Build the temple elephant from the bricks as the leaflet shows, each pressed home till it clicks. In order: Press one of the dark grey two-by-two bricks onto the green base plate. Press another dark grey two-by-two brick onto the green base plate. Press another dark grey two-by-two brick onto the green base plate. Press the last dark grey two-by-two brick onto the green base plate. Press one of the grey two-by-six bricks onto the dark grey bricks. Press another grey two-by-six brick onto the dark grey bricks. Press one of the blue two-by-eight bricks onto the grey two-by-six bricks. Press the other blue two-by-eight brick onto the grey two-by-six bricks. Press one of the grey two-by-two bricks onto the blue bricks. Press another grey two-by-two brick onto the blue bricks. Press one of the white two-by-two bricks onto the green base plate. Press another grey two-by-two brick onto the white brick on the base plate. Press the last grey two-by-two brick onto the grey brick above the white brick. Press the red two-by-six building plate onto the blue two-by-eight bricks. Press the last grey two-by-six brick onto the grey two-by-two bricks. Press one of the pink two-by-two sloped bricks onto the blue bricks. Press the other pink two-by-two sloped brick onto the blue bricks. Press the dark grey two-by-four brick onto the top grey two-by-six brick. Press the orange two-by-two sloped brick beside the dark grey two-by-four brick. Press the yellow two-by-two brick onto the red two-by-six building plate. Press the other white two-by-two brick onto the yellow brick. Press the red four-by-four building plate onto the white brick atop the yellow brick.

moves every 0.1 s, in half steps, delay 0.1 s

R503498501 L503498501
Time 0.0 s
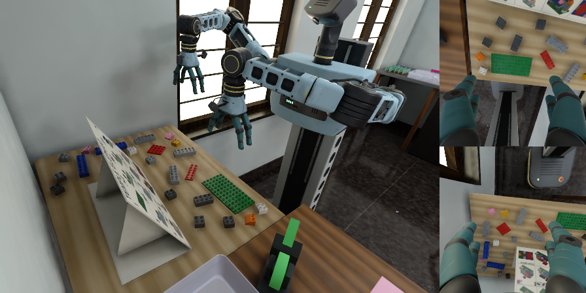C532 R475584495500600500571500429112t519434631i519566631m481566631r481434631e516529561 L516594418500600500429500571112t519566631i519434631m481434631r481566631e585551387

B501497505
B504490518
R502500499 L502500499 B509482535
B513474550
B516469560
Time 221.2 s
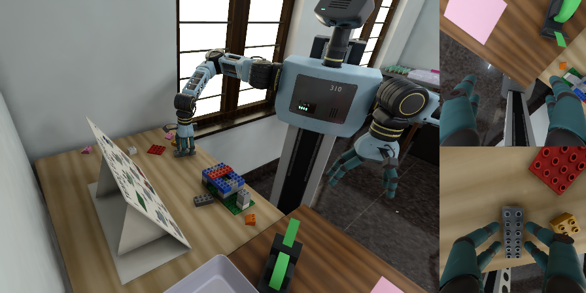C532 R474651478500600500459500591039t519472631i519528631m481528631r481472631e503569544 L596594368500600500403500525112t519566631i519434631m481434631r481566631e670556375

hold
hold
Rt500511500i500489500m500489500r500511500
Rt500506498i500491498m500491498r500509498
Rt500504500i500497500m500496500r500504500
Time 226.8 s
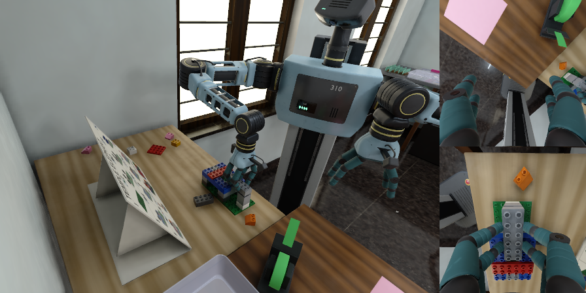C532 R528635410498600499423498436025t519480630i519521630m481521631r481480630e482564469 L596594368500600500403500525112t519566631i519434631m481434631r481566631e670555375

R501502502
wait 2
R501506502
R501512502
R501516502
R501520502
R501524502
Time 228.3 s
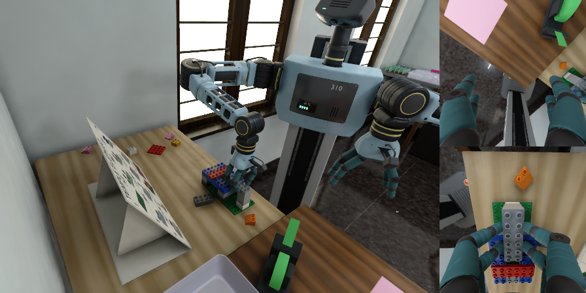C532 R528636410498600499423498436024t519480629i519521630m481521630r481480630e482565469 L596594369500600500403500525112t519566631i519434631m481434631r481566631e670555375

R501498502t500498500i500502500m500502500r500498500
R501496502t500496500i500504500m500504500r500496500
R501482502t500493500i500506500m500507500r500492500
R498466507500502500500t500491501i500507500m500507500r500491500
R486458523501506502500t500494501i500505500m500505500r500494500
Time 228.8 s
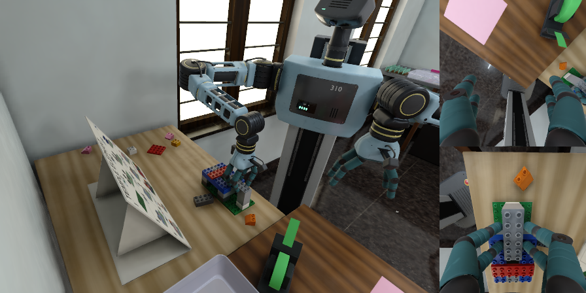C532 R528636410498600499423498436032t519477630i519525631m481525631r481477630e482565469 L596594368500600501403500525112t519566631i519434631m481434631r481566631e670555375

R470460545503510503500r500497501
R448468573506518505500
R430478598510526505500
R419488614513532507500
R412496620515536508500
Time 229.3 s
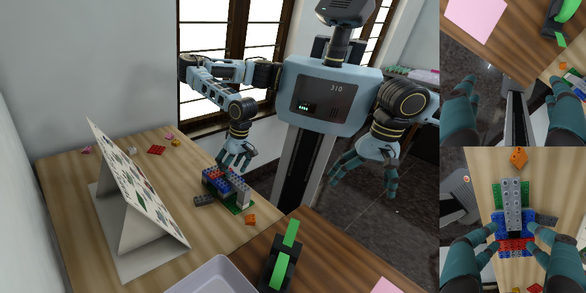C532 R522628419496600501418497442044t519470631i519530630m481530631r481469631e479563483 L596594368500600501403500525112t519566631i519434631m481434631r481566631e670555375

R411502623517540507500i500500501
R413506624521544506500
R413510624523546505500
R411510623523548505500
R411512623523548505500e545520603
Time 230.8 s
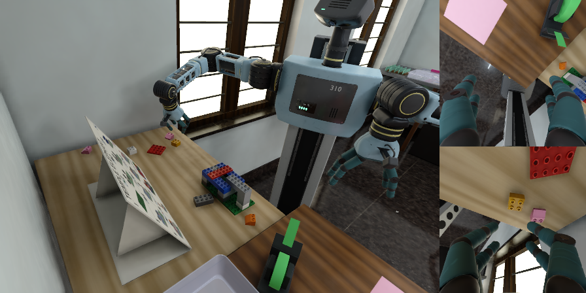C532 R463635502518590540407502538045t519470631i519531631m481530631r481469631e498566539 L596594368500600500403500525112t519566631i519434631m481434631r481566631e670556375

R458530559506512500500
R479530532
R492526515503502501500
R500516506
R501508502501500502500
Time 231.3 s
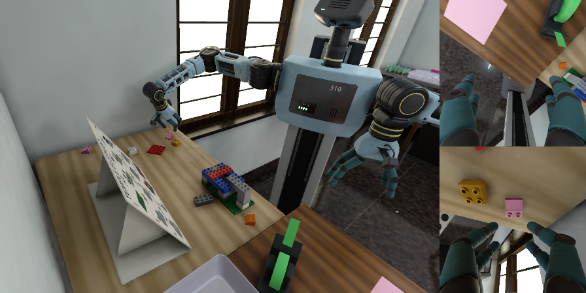C532 R454641514523588542411501547045t519470631i519531631m481530631r481469631e496566538 L596594368500600500403500525112t519566631i519434631m481434631r481566631e670556375

hold
hold
R503498501
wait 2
R502510499t500502500i500495499m500497500r500504499
R502520499t500508499i500487497m500488498r500513497
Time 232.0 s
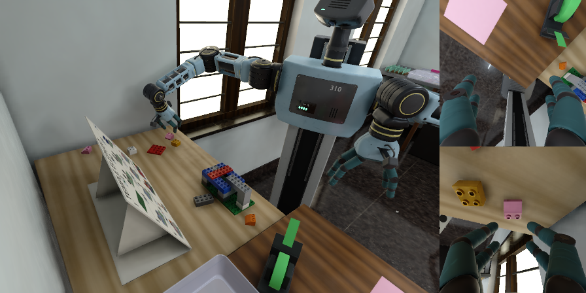C532 R454642515523588543411500546045t519470631i519531631m481530631r481469631e496566537 L596594368500600500403500525112t519566631i519434631m481434631r481566631e670556375

R502530499t500503500i500494499m500495500r500506499
R502532499t500499501i500502501m500501501r500498501
R500526500t500497501i500506501m500505501
R503518501
Rr500498500
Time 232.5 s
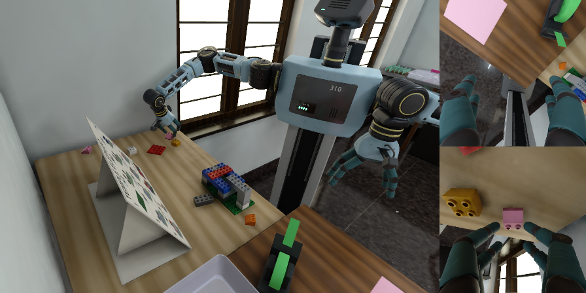C532 R454648514523587543412500547037t519472631i519526631m481527631r481474631e494566535 L596594368500600500403500525112t519566631i519434631m481434631r481566631e670556375

R503504501
hold
hold
hold
Rt500506500i500494500m500494500r500506500
Rt500512500i500488500m500488500r500512500
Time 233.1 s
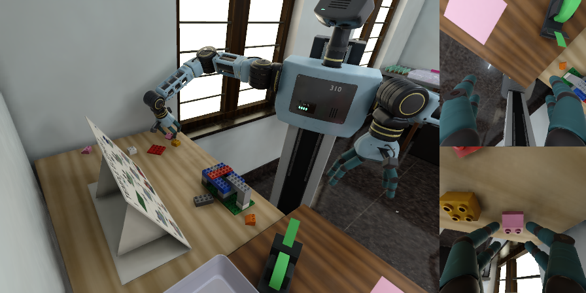C532 R454649514523588543411500546040t519472631i519528631m481528631r481472631e494566535 L596594368500600500403500525112t519566631i519434631m481434631r481566631e670556375

Rt500512500m500488500r500512500
Rt500501500i500498500m500498500r500502500
R503498501t500509496i500485494m500489495r500511495
Rt500518491i500471486m500477488r500523488
Rt500525488i500463480m500469482r500531482
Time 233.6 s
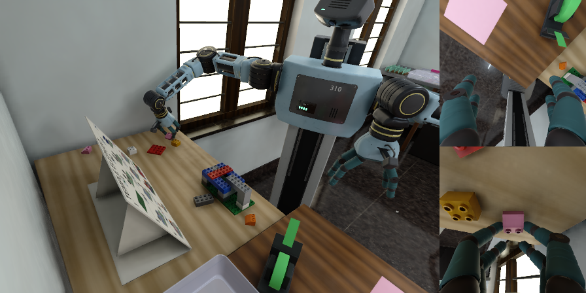C532 R454649514523588543411500546027t519479631i519523631m481518630r481482630e494566535 L596594368500600500403500525112t519566631i519434631m481434631r481566631e670556375

Rt500523489i500465481m500478487r500522487
Rt500525489i500462480m500481489r500519489
hold
Ri500462479
hold
R502494499
R502478499
R504462499
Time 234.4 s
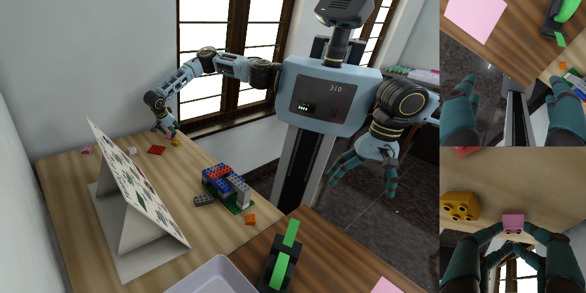C532 R454649514523588543411500546025t519481630i519522631m481505625r481495625e494566535 L596594368500600500403500525112t519566631i519434631m481434631r481566631e670556375

R512450490e511500515
R524450476e511502513
R547462449500502500500e504504505
R566476424500504500500e494502494
R583492404502506499500e483504480
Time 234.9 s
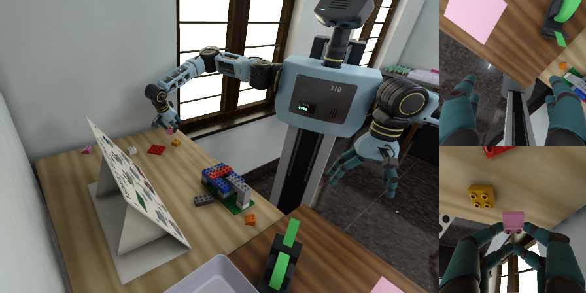C532 R456641511522588542411500546025t519481630i519522631m481505625r481495625e496566538 L596594369500600500403500525112t519566631i519434631m481434631r481566631e670556375

R593502395502506499500e475506468
R593508395500506500500e468506458
R588512401e468508453
R571512421499504498500
R553510441499504498500
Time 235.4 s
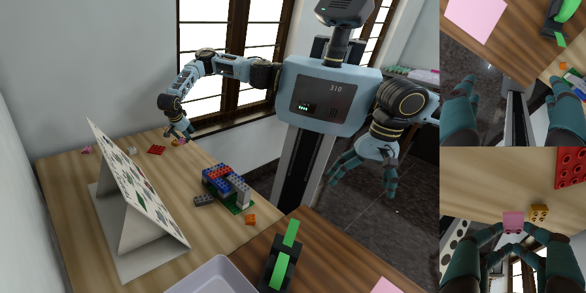C532 R473640490523588543413499549025t519481630i519522631m481505625r481495625e491567531 L596594368500600500403500525112t519566631i519434631m481434631r481566631e670555375

R531506467
R517502486
hold
hold
hold
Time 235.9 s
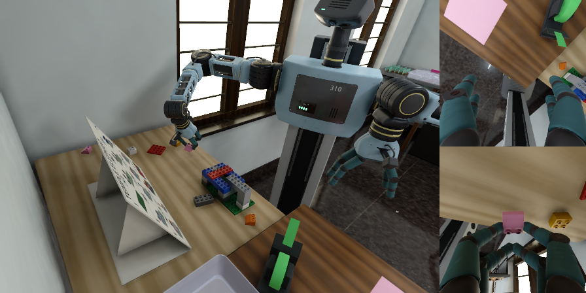C532 R482642480524587542414499551025t519481630i519522631m481505625r481495625e488568526 L596594368500600500403500525112t519566631i519434631m481434631r481566631e670555375

B500499501
B499492507
B498480517
B497467529
B497456538
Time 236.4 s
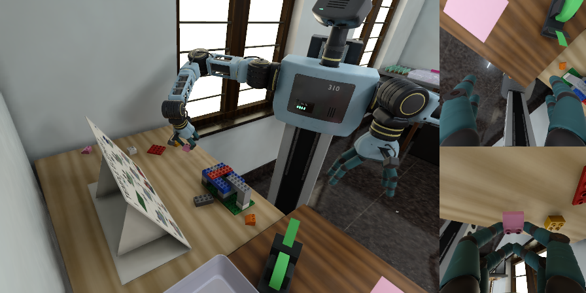C532 R479641478523587543413499549025t519481630i519522631m481505625r481495625e484568526 L596594370500600501403500522112t519566631i519434631m481434631r481566631e669556378

B497449544
B497447547
B496449546
B496454540
B497464532
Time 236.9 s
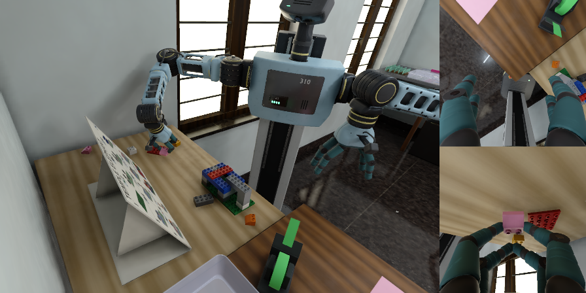C532 R454642469516587546405500533025t519481630i519522631m481505625r481495625e454568517 L588594383500600500400500505112t519566631i519434631m481434631r481566631e661556402

B499476521
B500490509
hold
hold
hold
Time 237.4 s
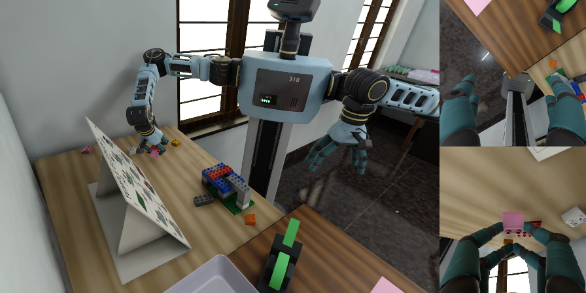C532 R448642465513587547404499528025t519481630i519522631m481505625r481495625e442568511 L587594386500600501400500499112t519566631i519434631m481434631r481566631e657556411

hold
hold
hold
hold
hold
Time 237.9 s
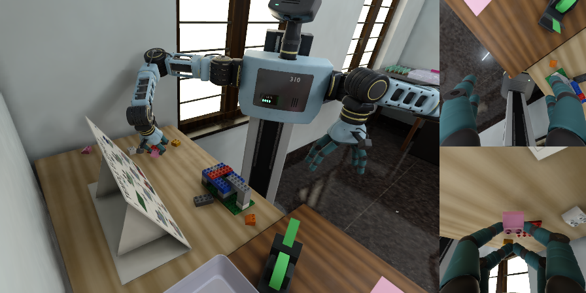C532 R448642465513587547404500528025t519481630i519522631m481505625r481495625e442568511 L586594386500600501400500499112t519566631i519434631m481434631r481566631e657555411

hold
hold
R513492488500502500500
R527482473500504500500
R547470449500510500500
R564460431500516500500
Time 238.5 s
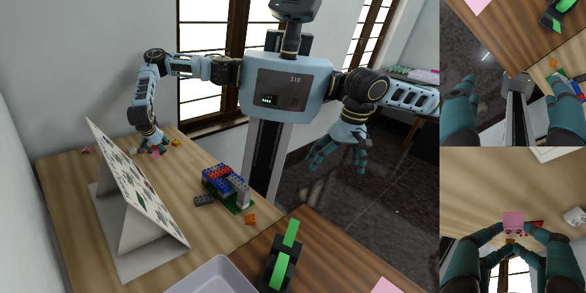C532 R449641464513587547404500528025t519481630i519522631m481505625r481495625e442568510 L587594386500600500400500499112t519566631i519434631m481434631r481566631e657555411

R582456415500522500500
R593454410498526501500
R601454409498530501500
R608456409498532501500t500524490i500461478
R613460414500534500500
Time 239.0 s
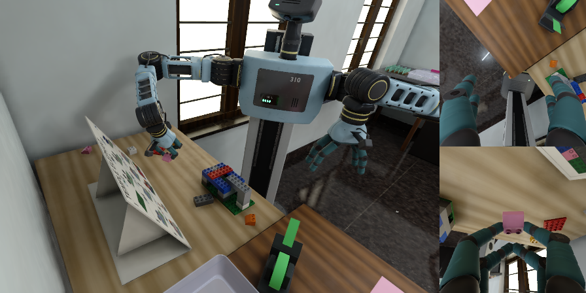C532 R467632445520588544410499543025t519481630i519522631m481505625r481495625e440568494 L587594386500600501400500499112t519566631i519434631m481434631r481566631e657555411

R619466418499534498500e512490406
R625474425499534498500e517490409
R627480432498534501500e525490412
R631484435498532501500e531490413
R632490439497530499500
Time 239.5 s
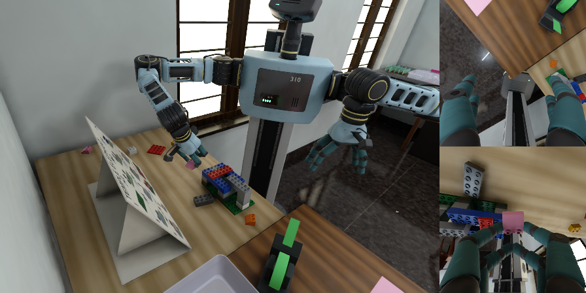C532 R492625426529588538423498564025t519480630i519521631m481505625r481495625e443566473 L587594386500600501400500499112t519566631i519434631m481434631r481566631e657555411

R621498445499526498500
R604506452499520498500
R574520468499514498500
R543532482
R517536495
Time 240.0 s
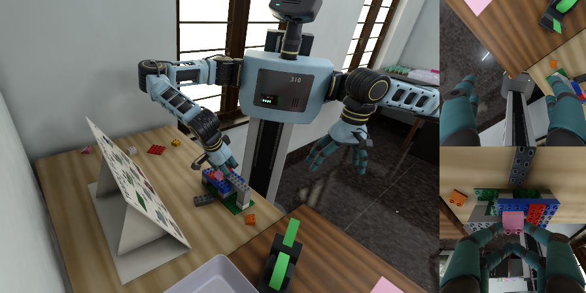C532 R515625414534588533435497576025t519480630i519521631m481505625r481495625e451566456 L587594386500600501400500499112t519566631i519434631m481434631r481566631e657555411

R504530499497502499500
R501520502
hold
R501502502
hold
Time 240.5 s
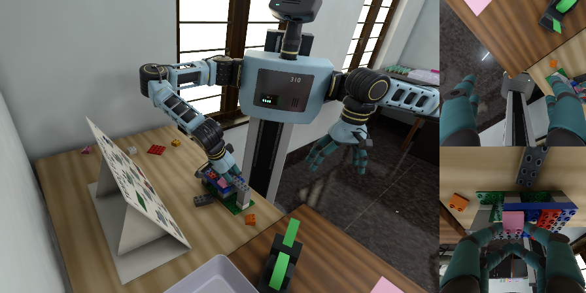C532 R519631413536588531437498577025t519480630i519521631m481505625r481495625e452568454 L587594386500600501400500499112t519566631i519434631m481434631r481566631e657555411

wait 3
R503498503
R506500505
R506500506
R506500505
R503502503
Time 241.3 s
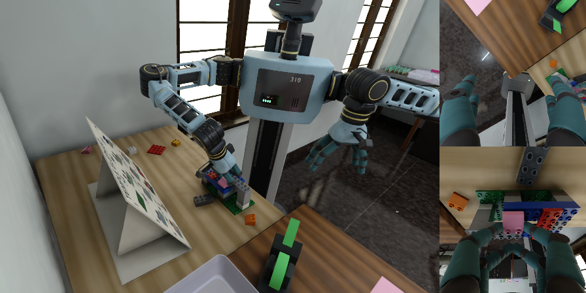C532 R520631413536588531437499577025t519480630i519521631m481505625r481495625e452568454 L587594386500600501400500499112t519566631i519434631m481434631r481566631e657555411

hold
R501504502
R501504502
R501504502
R501504502
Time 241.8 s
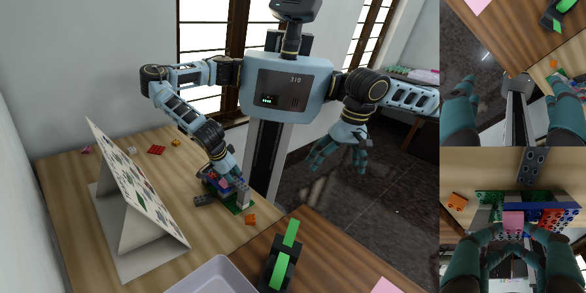C532 R520632413536588531437499577025t519480630i519521631m481505625r481495625e452568454 L587594386500600501400500499112t519566631i519434631m481434631r481566631e657555411

hold
R501502502i500461476
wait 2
R501500502
R501498502
R501498504
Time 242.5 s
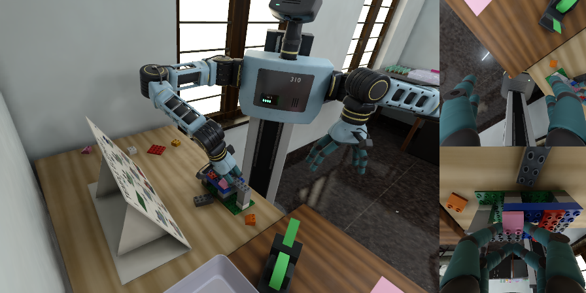C532 R520633413536588531437499577025t519480630i519521630m481505625r481495625e452569454 L587594386500600501400500499112t519566631i519434631m481434631r481566631e657555411

hold
R501500504
hold
R501502502
R501502502
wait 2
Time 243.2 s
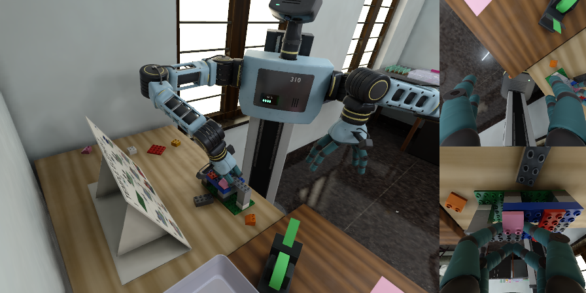C532 R520633414536588531437499577025t519480630i519521630m481505625r481495625e452569454 L587594386500600501400500499112t519566631i519434631m481434631r481566631e657555411

hold
R501504502
R501508502
R501512502
R501514502
R501516502
R501514502
R501514502
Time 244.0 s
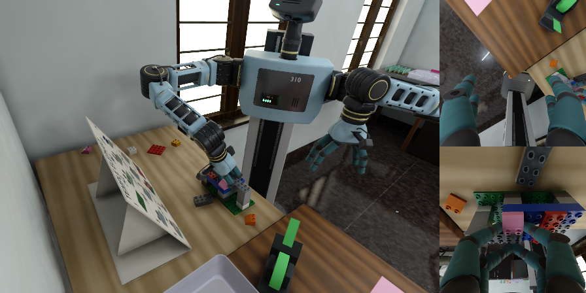C532 R520634414536588531437499577024t518480630i519521630m481505625r481495625e452569454 L587594386500600500400500499112t519566631i519434631m481434631r481566631e657555411

Rt500526488i500463480
hold
hold
R501506502t500513496i500479493m500490495r500510495
R499498503500500500500t500499500i500499500m500501500r500501500
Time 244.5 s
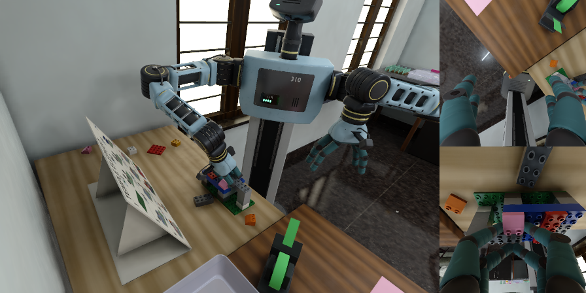C532 R520634413535588530437499578024t518481630i519522630m481505625r481495625e452569454 L587594386500600500400500499112t519566631i519434631m481434631r481566631e657556411

Rt500497500i500502500m500502500r500498500
R501494502t500496500i500503500m500504500r500496500
R501478502t500490500i500509500m500515502r500485502
R499456504t501490501i500511500m500518504r500482504
R489424512t501494501i500506500m500517504r500483504
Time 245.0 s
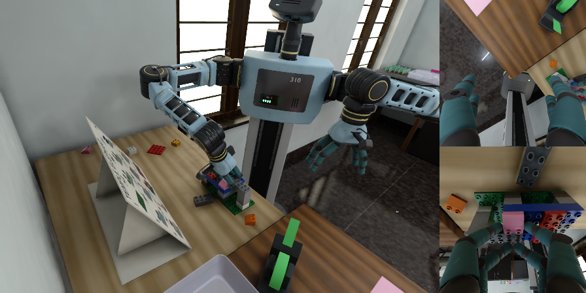C532 R520634413535588530437498578032t518477630i519525631m481509626r481492626e452569454 L587594386500600501400500499112t519566631i519434631m481434631r481566631e657556411

R474400519i500501501m500511503r500488503e481460531
R448392535m500507501r500492501
R424396551i500498500m500504501
R402414567i500499500
R388432577
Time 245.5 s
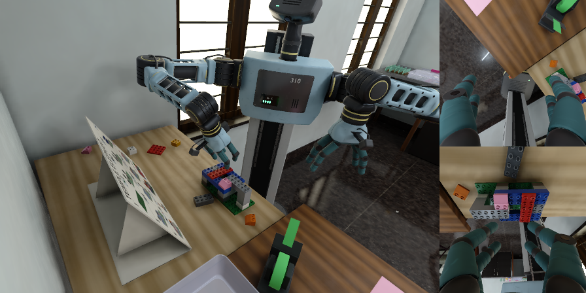C532 R514616417535589530437499578046t519469631i519531631m481528631r481471631e446562464 L587594386500600501400500499112t519566631i519434631m481434631r481566631e657556411

R381450582m500501500r500499501
R377462583
R375472584
R374478584
R371484583
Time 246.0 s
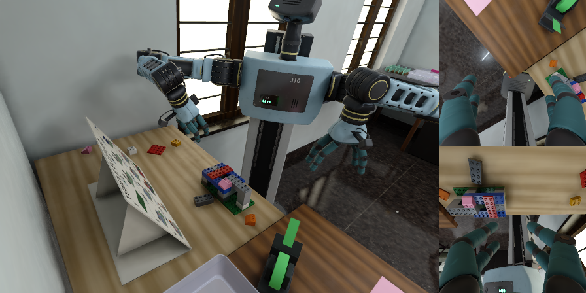C532 R486602436536589529437500578045t519469631i519531631m481530631r481469631e440564491 L587594386500600501400500499112t519566631i519434631m481434631r481566631e657556411

R372488578
R388490563e512490570 Le497502499
R406490549e511470549 Le499504498
R421492536e511458534
R418492532e510458526
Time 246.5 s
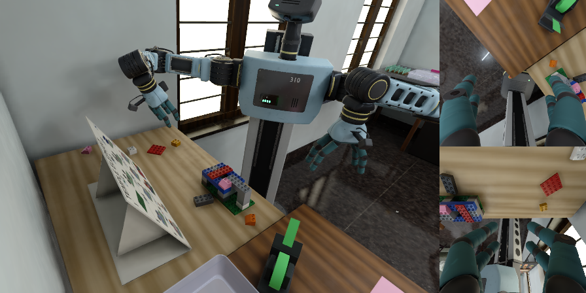C532 R461599451537588530437500578045t519469631i519531631m481530631r481469631e442565510 L587594386500600500400500499112t519566631i519434631m481434631r481566631e657556411

R395492531498500507500e510456520 Le501492502
R372490528493504511500e511454513
R357490514486510521500e511450507
R354490496479516532500e508452499
R358492469472522543500e503466489
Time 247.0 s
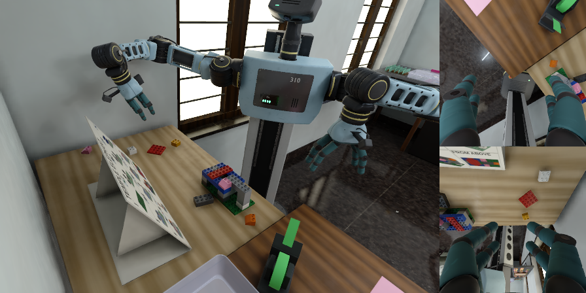C532 R440598457534590527439499579045t519469631i519531631m481530631r481469631e444555515 L587594386500600501400500499112t519566631i519434631m481434631r481566631e657555411

R364496449470526550500e496490482
R367506439468528556500e495504485
R369520445467530561500e495508491
R371538465468532565500e506492513
R378556493471532568500e513482529
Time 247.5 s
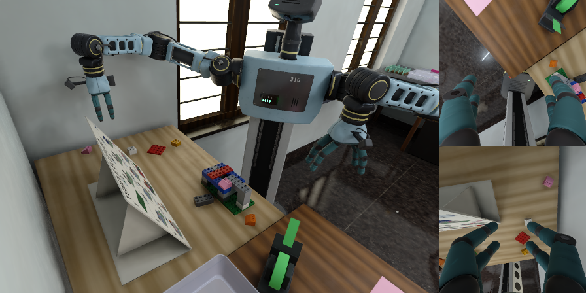C532 R405599447501600502457499590045t519469631i519531631m481530631r481469631e444552512 L587594386500600501400500499112t519566631i519434631m481434631r481566631e657555411

R392576530474532569500
R409590558478530568500
R429598579481528565500
R442602588485526559500
R453604588489522552500
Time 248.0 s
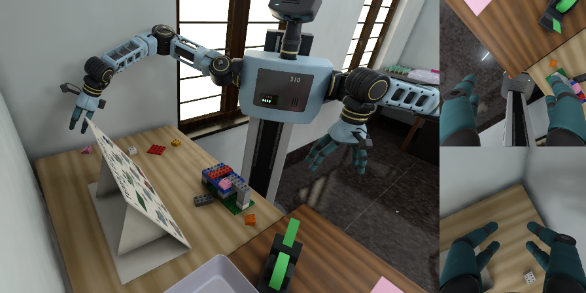C532 R381615454452587492481498598045t519469631i519531631m481530631r481469631e448546519 L587594386500600501400500499112t519566631i519434631m481434631r481566631e657555411

R460602578491518543500e491526499
R472590557493512532500
R482574537497508522500
R494554521
R499534509
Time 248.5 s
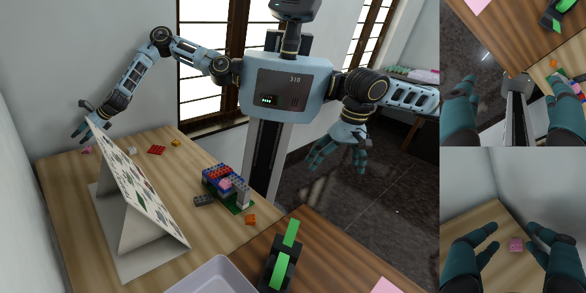C532 R371635469427568496494500600045t519469631i519531631m481530631r481469631e447550519 L586594386500600501400500499112t519566631i519434631m481434631r481566631e657555411

R503516503
hold
hold
R503500501
hold
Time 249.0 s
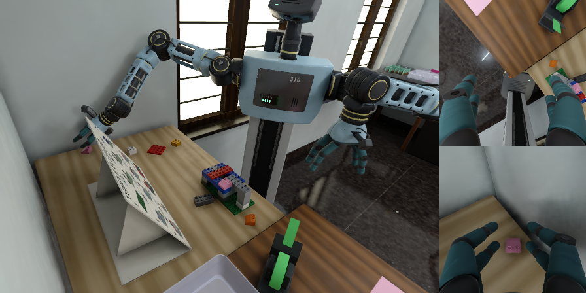C532 R371640470426567496495500600045t519469631i519531631m481530631r481469631e446552518 L587594386500600501400500499112t519566631i519434631m481434631r481566631e657555411

hold
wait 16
R503510501
R503522503
R503526503
R503520503
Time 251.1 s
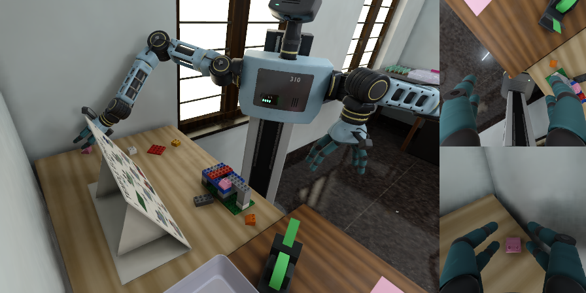C532 R371641470426567496495500600045t519469631i519531631m481530631r481469631e446553517 L587594386500600501400500499112t519566631i519434631m481434631r481566631e657555411

hold
R502502499
R505498494
R506498486
R511498474
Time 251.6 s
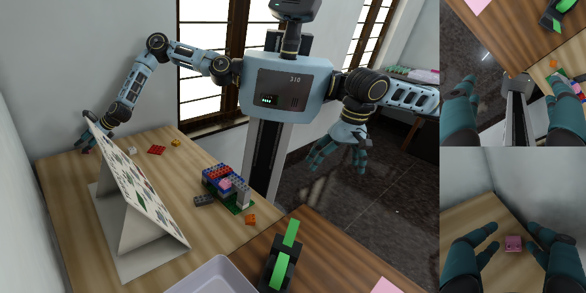C532 R371645470426567496495500600045t519469631i519531631m481530631r481469631e445554516 L587594386500600501400500499112t519566631i519434631m481434631r481566631e657555411

R513498462
R515498455
R515498455
R512498465
R511496474
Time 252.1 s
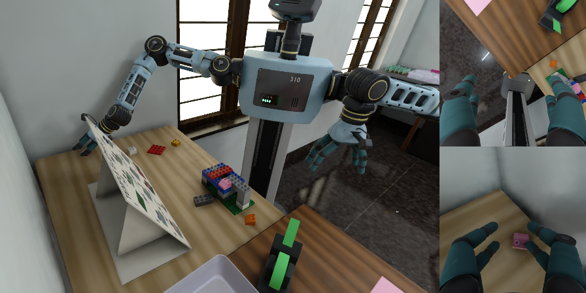C532 R373645462426567496495500600045t519469631i519531631m481530631r481469631e443557513 L587594386500600501400500499112t519566631i519434631m481434631r481566631e657555411

R506492486
R505488494
R502476499
R503464501
R503460501
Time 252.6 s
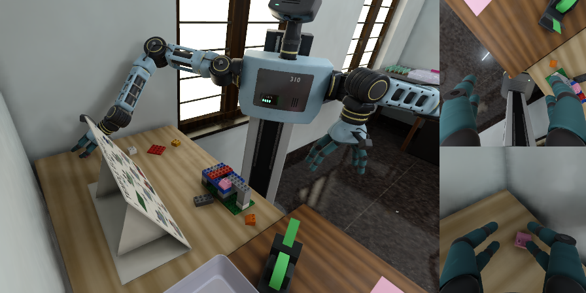C532 R374643458426567496495500600045t519469631i519531631m481530631r481469631e443558512 L587594386500600501400500499112t519566631i519434631m481434631r481566631e657555411

R503464501
R501476502
hold
hold
hold
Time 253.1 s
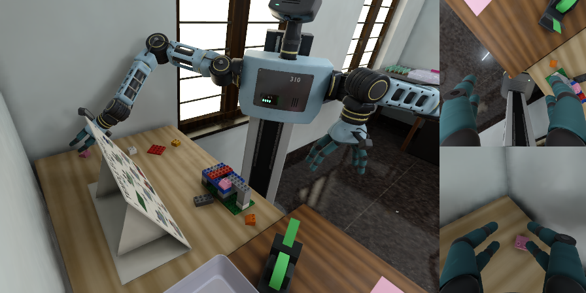C532 R374637458426567496495500600045t519469631i519531631m481530631r481469631e444555515 L587594386500600501400500499112t519566631i519434631m481434631r481566631e657555411

R509496510501512496500
R516494518499526492500
R524490528497548484500
R527488533495564478500
R528484535494578475500
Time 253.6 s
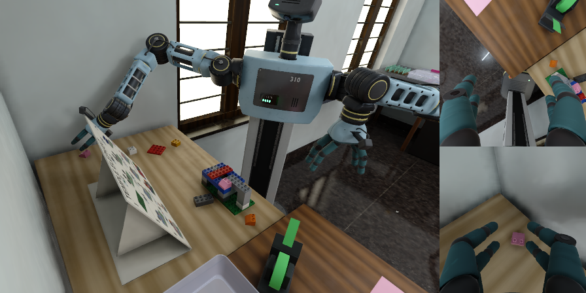C532 R376636461429570506509501600045t519469631i519531631m481530631r481469631e444555515 L587594386500600501400500499112t519566631i519434631m481434631r481566631e657555411

R527480533492584473500
R519472526487586473500
R510464518484588476500
R500460506480588477500
R492460496479588479500
